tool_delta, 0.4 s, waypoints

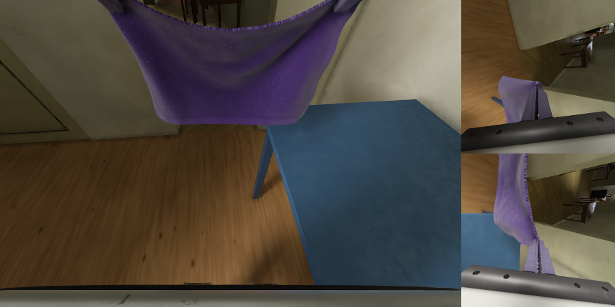R 193 71 388, -1 66 75, -1 -75 66, 3. L -199 71 386, 0 66 75, -1 -75 66, 3. Base. Head 0 52. Camera 479, 0 78 62, 100 0 0

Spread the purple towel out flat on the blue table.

R501500500500499500497 L500500500500499501497 B497500557
